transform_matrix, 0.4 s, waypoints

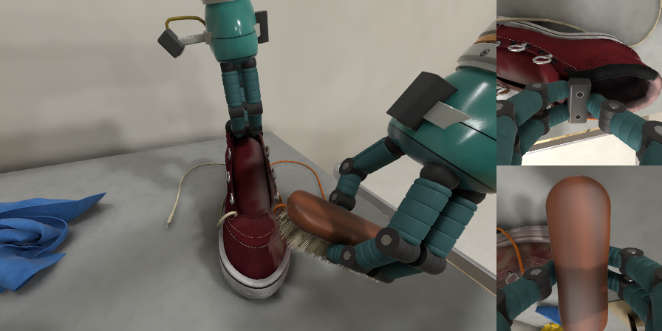R 321 -136 904, 12 45 -88, -97 24 -1, 27, tips 0 -21 144, 12 23 146, -12 23 146. L 507 -80 952, 12 -15 -98, 99 -7 13, 12, tips 0 14 145, 12 -15 146, -12 -15 146. Base. Head -12 30. Camera 197 -19 1060, 85 -18 -50, -21 -98 0
right matrix: -0.206 -0.971 0.121 0.321 -0.860 0.238 0.451 -0.136 -0.467 -0.011 -0.884 0.904; gripper: 0.027; thumb: 0.000 -0.021 0.144; index: 0.012 0.023 0.146; middle: -0.012 0.023 0.146
left matrix: 0.083 0.989 0.118 0.507 0.987 -0.065 -0.149 -0.080 -0.139 0.129 -0.982 0.952; gripper: 0.012; thumb: 0.000 0.014 0.145; index: 0.012 -0.015 0.146; middle: -0.012 -0.015 0.146
base: 0.000 0.000 0.000
head: -0.209 0.526

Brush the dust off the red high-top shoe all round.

right matrix: -0.206 -0.971 0.121 0.322 -0.860 0.238 0.451 -0.129 -0.467 -0.011 -0.884 0.890; gripper: 0.012; thumb: 0.000 0.009 0.128; index: 0.012 -0.004 0.135; middle: -0.012 -0.005 0.134
left matrix: 0.083 0.989 0.121 0.507 0.987 -0.065 -0.149 -0.080 -0.139 0.132 -0.981 0.947; gripper: 0.000; thumb: 0.000 -0.017 0.126; index: 0.012 0.010 0.134; middle: -0.012 0.011 0.133
